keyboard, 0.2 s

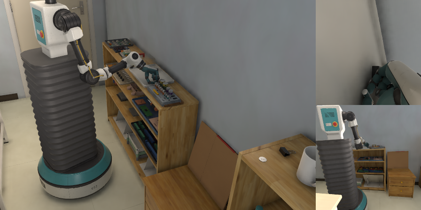R 2 848 1740, 30 79 -53, 87 0 50, 0, tips 18 34 106, 19 54 107, 7 43 72, -10 40 64, -21 39 58. Base. Camera 1723, 1 50 86, 100 -3 0

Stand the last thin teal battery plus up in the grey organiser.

> a1 x1 index 0 -1 -1 middle 0 0 -3 ring 0 0 -3 little 1 0 -1
